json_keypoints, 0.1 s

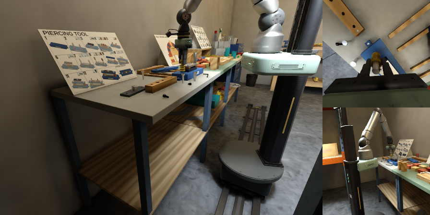R 489 89 918, 0 0 -100, 58 -82 0, 31. Base. Camera 429 1035 1020, 18 -91 -38, -98 -19 -3
{"arm": {"points": [489.1, 89.6, 1037.8, 474.7, 110.2, 917.8, 504.2, 68.7, 917.9]}, "base": [0.0, 0.0, 0.000]}

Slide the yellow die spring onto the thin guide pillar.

{"arm": {"points": [488.9, 89.5, 1028.8, 476.5, 107.6, 908.8, 502.4, 71.2, 908.9]}}
